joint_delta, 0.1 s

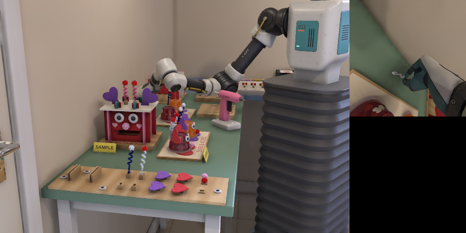R joints 15 30 92 -12 -96 41, 416 -528 33, -30 -22 -93, 57 -82 0, 0, tips 16 39 124, 16 57 126, 7 45 63, -10 43 56, -22 42 51. Torso joints 360. Base. Camera 1385 694 434, -66 -71 -27, -73 68 0

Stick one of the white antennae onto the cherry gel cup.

R496489476485521513501t500505499i501493498m500499500r500500500l500500500 B500500500
